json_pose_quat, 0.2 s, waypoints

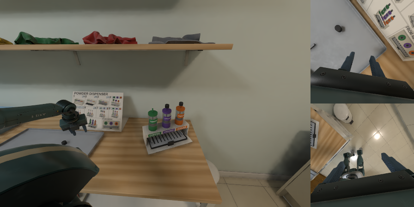R 404 -255 497, 0 0 -100, 0 -100 0, 110. L 249 699 121, 13 29 -95, 92 -40 1, 46. Base. Head 34 27. Camera 105 51 554, 74 50 -45, 56 -83 0
{"right": {"position": [0.404, -0.255, 0.497], "rotation": [0.000, -1.000, 0.000, 0.000], "gripper": 0.110}, "left": {"position": [0.249, 0.699, 0.121], "rotation": [0.086, -0.826, -0.540, -0.137], "gripper": 0.046}, "base": [0.000, 0.000, 0.000], "head": [0.597, 0.466]}

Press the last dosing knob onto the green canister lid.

{"left": {"position": [0.201, 0.781, 0.080], "rotation": [0.101, -0.788, -0.591, -0.139]}, "head": [0.592, 0.466]}
